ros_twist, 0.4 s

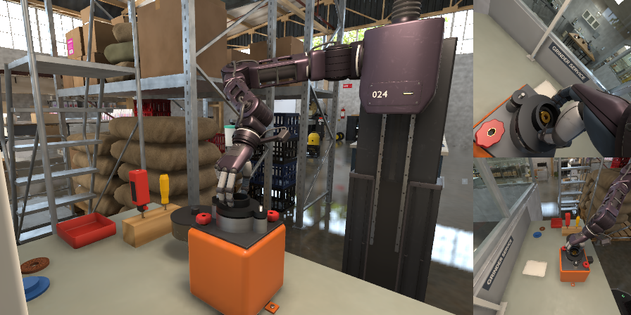R 485 -229 223, -1 0 -100, 100 3 -1, 42, tips 13 13 105, 20 69 105, 5 67 105, -8 36 47, -18 35 43. Base. Camera 900 92 409, -78 -60 -18, -61 79 0

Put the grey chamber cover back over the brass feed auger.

twist: {linear: {x: -0.002, y: -0.001, z: -0.013}, angular: {x: 0.00, y: 0.00, z: 0.00}}
gripper: {position: 0.028}
thumb: {thumb_x: -0.007, thumb_y: -0.025, thumb_z: 0.015}
index: {index_x: 0.002, index_y: 0.015, index_z: 0.005}
middle: {middle_x: 0.001, middle_y: 0.014, middle_z: 0.006}
ring: {ring_x: 0.000, ring_y: 0.000, ring_z: 0.000}
little: {little_x: 0.000, little_y: 0.000, little_z: 0.000}
cmd_vel: {linear: {x: 0.000, y: 0.000}, angular: {z: 0.000}}
